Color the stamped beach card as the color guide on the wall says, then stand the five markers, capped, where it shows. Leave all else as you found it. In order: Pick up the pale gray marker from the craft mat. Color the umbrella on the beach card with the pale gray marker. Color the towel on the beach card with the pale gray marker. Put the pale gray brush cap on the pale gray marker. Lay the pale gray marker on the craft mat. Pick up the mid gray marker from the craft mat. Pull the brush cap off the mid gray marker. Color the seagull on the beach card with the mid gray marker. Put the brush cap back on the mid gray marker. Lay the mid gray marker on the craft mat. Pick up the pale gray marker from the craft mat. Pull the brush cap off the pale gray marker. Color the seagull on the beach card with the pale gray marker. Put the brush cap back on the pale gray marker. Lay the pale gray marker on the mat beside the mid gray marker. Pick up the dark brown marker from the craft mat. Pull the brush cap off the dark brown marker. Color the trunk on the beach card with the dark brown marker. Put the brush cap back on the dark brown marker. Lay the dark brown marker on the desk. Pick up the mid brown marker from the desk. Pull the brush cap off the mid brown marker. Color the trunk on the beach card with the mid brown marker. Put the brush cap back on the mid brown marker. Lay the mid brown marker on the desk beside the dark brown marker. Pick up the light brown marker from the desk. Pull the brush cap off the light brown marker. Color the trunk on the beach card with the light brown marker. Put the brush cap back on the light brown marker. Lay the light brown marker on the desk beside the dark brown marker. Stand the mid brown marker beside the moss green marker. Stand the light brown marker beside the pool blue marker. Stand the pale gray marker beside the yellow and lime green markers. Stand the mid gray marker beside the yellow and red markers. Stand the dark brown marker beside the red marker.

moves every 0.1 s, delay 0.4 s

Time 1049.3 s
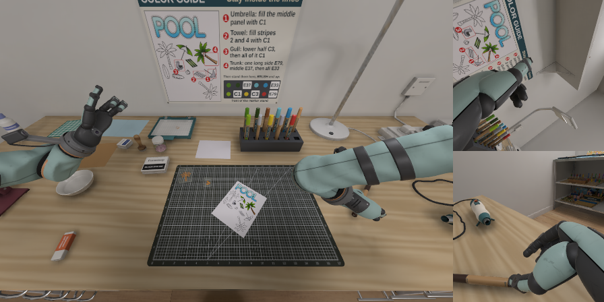C544 R589593296566564538550500414019t512517605i513561606m506537562e597521275 L441541322586454476481515403000t555420567i519443583m505441587e377528251 E500523

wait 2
R502503499
R503509498500499500500
R505516498500497500500
R507520497501496500500
R506519497
R503515498500499500500
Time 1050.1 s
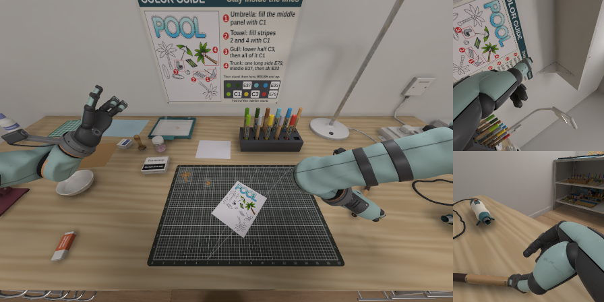C544 R590594296566564538550500414019t512517605i513561606m506537562e598522275 L441541322586454476481515403000t555420567i519443583m505441587e378528251 E500523

R501511498
R500509498
R500504499
Rt499500500
Rt498500500i499500499
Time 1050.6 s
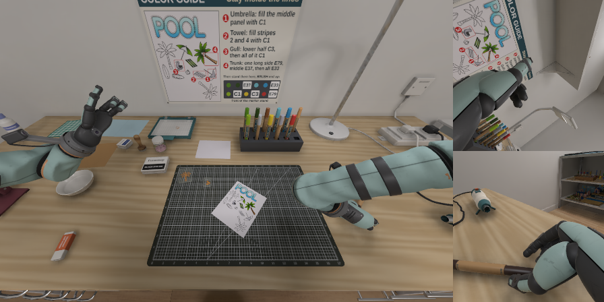C544 R592604295565564541554500416019t512517605i513561606m506537562e599530276 L441541322586454476481515403000t555420567i519443583m505441587e377528251 E500523

hold
Ri498500499
Rt497500500
R501499499t498503500i499499500
Rt498505500i499497500
hold
Rt499506499i500496500
Rt499505500i500496500
Rt499505500i500496500
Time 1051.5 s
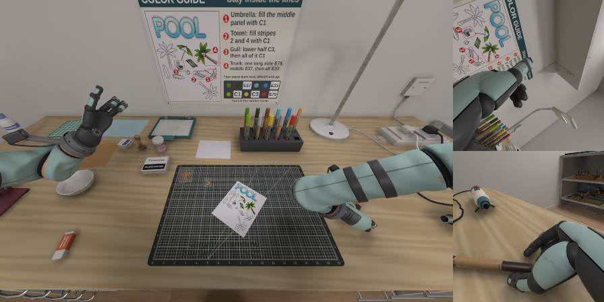C544 R592606296565564541554500416019t514517605i513561605m506537562e599532277 L441541322586454476481515403000t555420567i519443583m505441587e378528251 E500523

Ri500495500
Rt499505500
Rt499505500i500495500
Rt499505500i500494500
Rt499505500i500494500
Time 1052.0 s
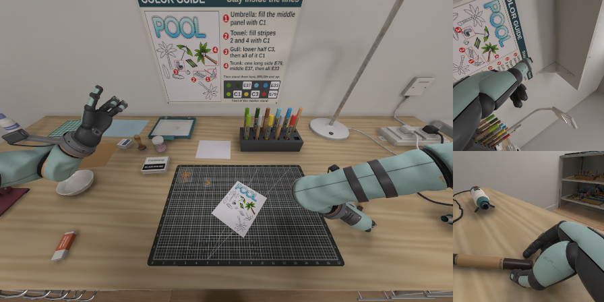C544 R592606295565564541554500416011t514524605i513559605m506537562e599531277 L441541322586454476481515403000t555420567i519443583m505441587e378528251 E500523

Rt499506500i500493500
R501500500t499505498i500494498
Rt500513495i502486495m500500498
Rt501520490i503478490m500500497
Rt502523489i504477490
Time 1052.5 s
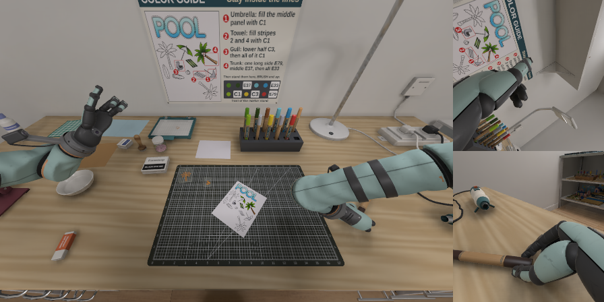C544 R592606295565564541554500416004t514529605i513555606m506537562e599531277 L441541322586454476481515403000t555420567i519443583m505441587e378528251 E500523

Rm500500497
Ri504479491
Rm500500497
hold
hold
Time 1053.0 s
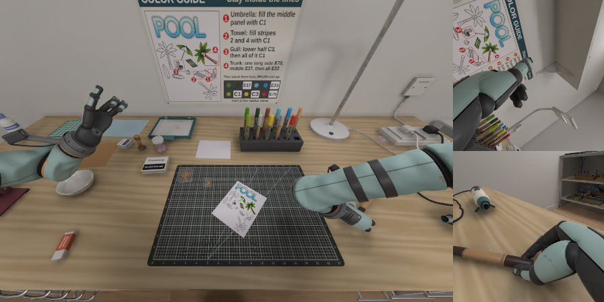C544 R592606295565564541554500416000t514531604i513551605m506537560e599531277 L441541322586454476481515403000t555420567i519443583m505441587e378528251 E500523

Rm500500498
R501497499
R501492499
R501483499t501519492i503481493m500500498
R500472499t500513495i502488496
R500462500501501501500t500510497i502490497m500501498
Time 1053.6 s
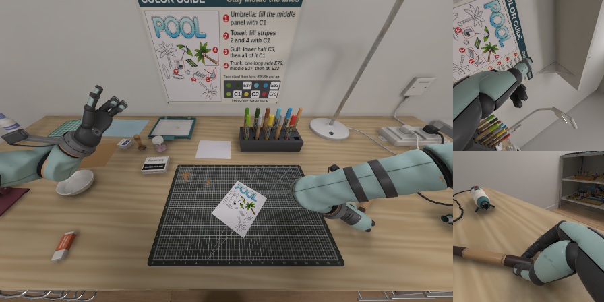C544 R592606295565564541554500416000t514531604i513551605m506537555e599531277 L441541322586454476481515403000t555420567i519443583m505441587e378528251 E500523

R499453501503503503500t501511496i502488496
R498457504506508507500t501514495i502486495
R497473508511514513500t502517493i502484494e510484483
R497484511515518517500t502519492i503482493
R496487512516518518500t503521491i504480492
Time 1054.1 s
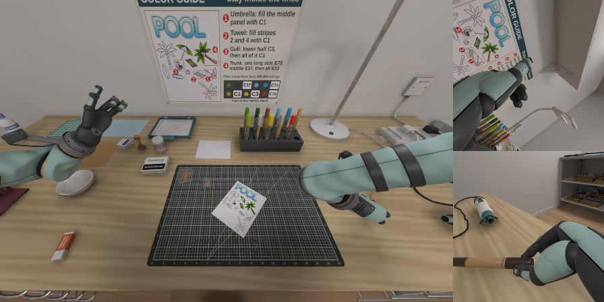C544 R592591296564565541553502415001t513531604i513552605m506537553e600522273 L441541322586454476481515403000t555420567i519443583m505441587e377528251 E500523

R495487511516518518500t503523490i504478491
R495487512515518519500
R495487513514518520500t506522490
R495487513514518520500t508522490
R495486513514518520500
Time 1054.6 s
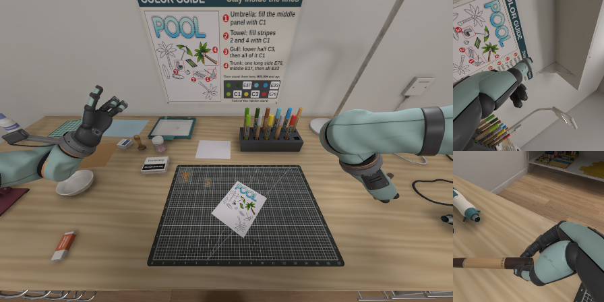C544 R590580300557571540526531408001t513531604i514552605m506538553e607514262 L441541322586454476481515403000t555420567i519443583m505441587e377528251 E500523

R494486514514518520500t507516494i501485494
R494486514513518520500t506514495i501487495
R494486515513518521500t505516494i502485495
R493486516512518521500t502519492i503483493
R492486516512518521500t500521491i503481492
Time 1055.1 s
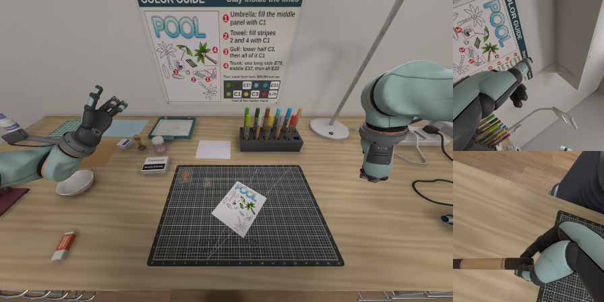C544 R586573309542580544473557422001t512531604i514551605m506538553e615516254 L441541322586454476481515403000t555420567i519443583m505441587e377528251 E500523

R492485517512518521500t500522490i504479491
R492485518511518521500
R491485519510519522500
R490485519510519522500
R489484520510520521500
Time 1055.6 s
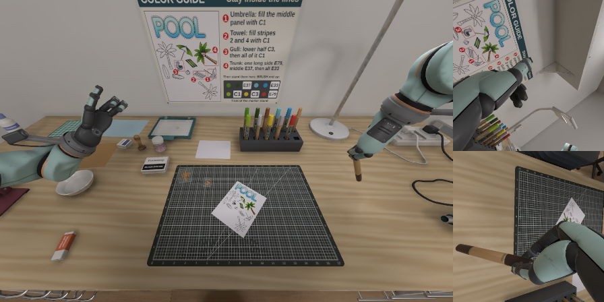C544 R581566319526582551427551454001t517531604i513551605m506538553e621519247 L441541322586454476481515403000t555420567i519443583m505441587e377528251 E500523

R489485521509520521500
R489485522508520521500
R488485522507520519500
R488486519506518517500t499522490i504479491
R490489516505515514500
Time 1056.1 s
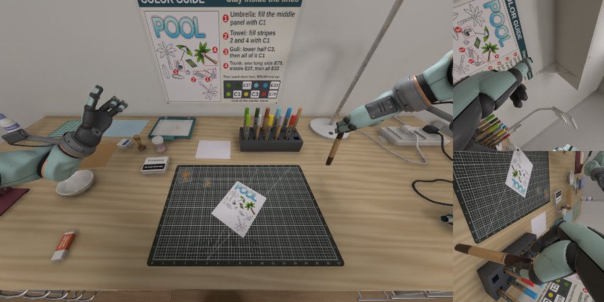C544 R575557331514580559402521495001t516531604i513551605m506538553e623521243 L441541322586454476481515403000t555420567i519443583m505441587e377528251 E500523

R492492511504511510500
R495494506503507506500
R497496503502504503500t499519492i503481493e497496503
Rt498513495i502488496
Rt499510497i502490497
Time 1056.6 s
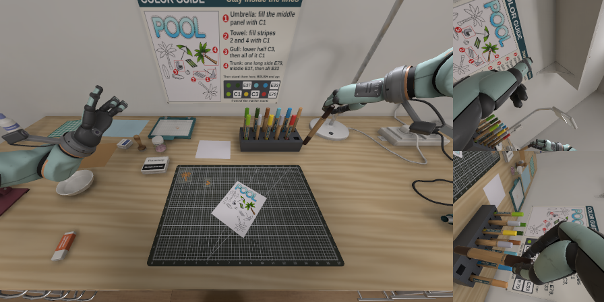C544 R570551342509577563404490526001t516532604i513551605m506538553e623521244 L441541322586454476481515403000t555420567i519443583m505441587e377528251 E500523

hold
hold
Rt501511496
hold
hold
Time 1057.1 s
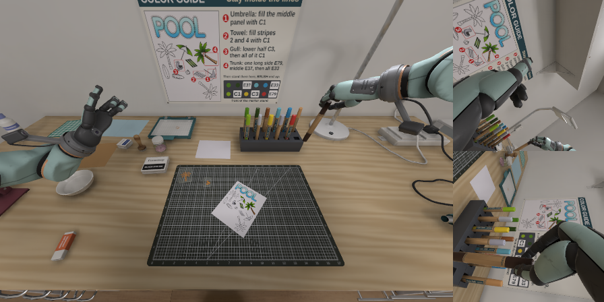C544 R569549344509576565407483533001t513531604i513552606m506538553e622520245 L441541322586454476481515403000t555420567i519443583m505441587e377528251 E500523

hold
hold
R500498503499500500500t502509497i501491497
R500499509t502507498i501492498
R500500518497500499500i501493498m500500501
R500501527496500499500t501507498i500494498
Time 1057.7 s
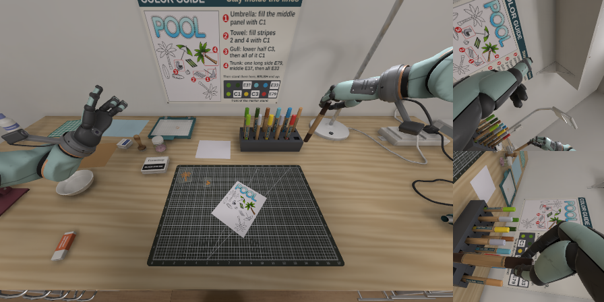C544 R569549344509576565407483533001t513531604i513552606m506538553e622520245 L441541322586454476481515403000t555420567i519443583m505441587e377528251 E500523

R500501536495500498500
R501502540495500498500t501508498i501493498
R500509532496501499500t501509497i501492498
R500515519498501499500t501510497i501491498
R501513507i501490497e491504512
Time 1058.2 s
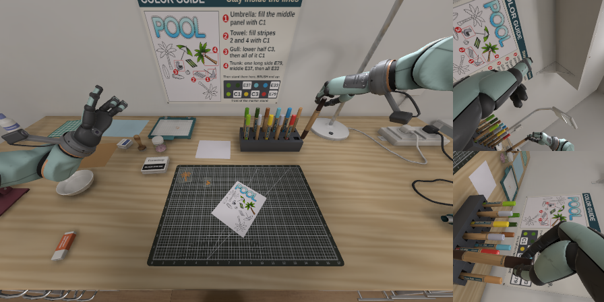C544 R569550350510578562407485533002t513530605i513552606m506538553e618520253 L441541322586454476481515403000t555420567i519443583m505441587e377528251 E500523

R501509501t501509497i502491497m500500499e496502505
R500504498t501506498i501494498m499500500
Rt501505499i501496499m500499501
Rm500499503
hold
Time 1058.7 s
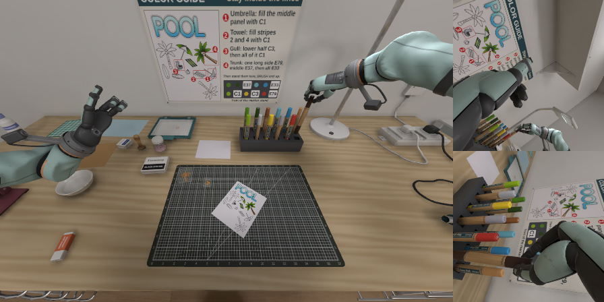C544 R569556366512582556407490535001t514531605i513553606m506538553e609523266 L441541322586454476481515403000t555420567i519443583m505441587e377528250 E500523

hold
R501500497500500498500
R501501495499500496500
R501503495499500496500
R501505496
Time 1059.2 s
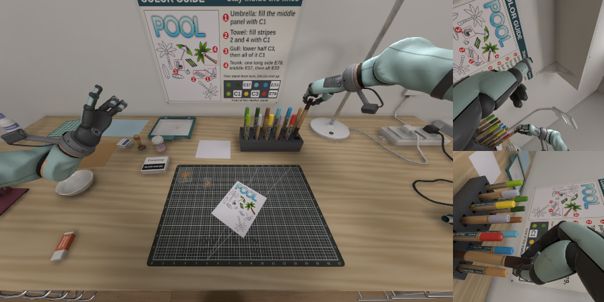C544 R569558366512582556407490535002t514530605i513553606m506537555e609523266 L441540322586454476481515403000t555420567i519443583m505441587e377528250 E500523

R501506497500500499500
R501504498
R500501498
hold
hold
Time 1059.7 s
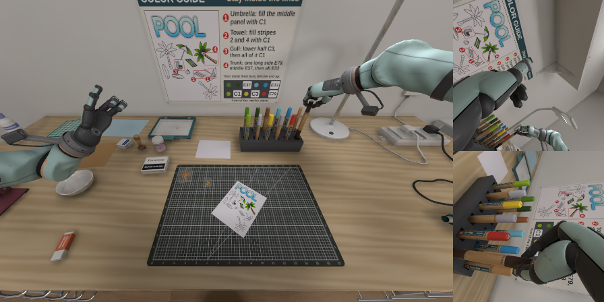C544 R570560365516582555406495535002t514531605i513553606m506537556e609523265 L441540322586454476481515403000t555420567i519443583m505441587e377528251 E500523

R500499499
hold
hold
hold
hold
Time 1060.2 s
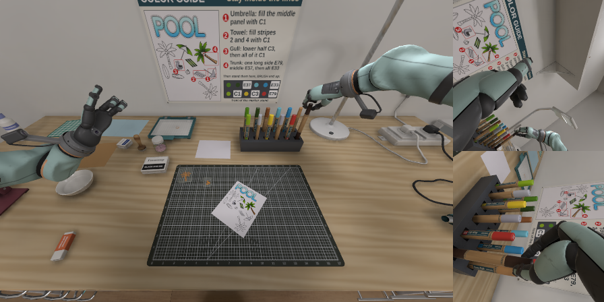C544 R570561365516582555406495535002t514531605i513553606m506537556e610523265 L441540322586454476481515403000t555420567i519443583m505441587e377528251 E500523

R500502498
R500508498
R500515499
R499518499
R499515499500500499500
